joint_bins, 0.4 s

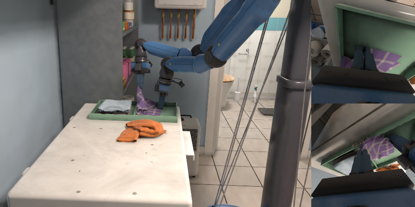R joints 17 26 75 20 -106 -84, 567 -287 105, 0 34 -94, -95 29 11, 3. L joints -51 34 48 -7 -77 52, 455 -208 21, 15 0 -99, 0 100 0, 8. Torso joints 787. Base. Camera 437 1347 502, 3 -96 -29, -100 -4 2

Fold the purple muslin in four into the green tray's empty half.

128 128 128 128 128 128 0 128 126 132 128 127 127 23 128 128 128 128
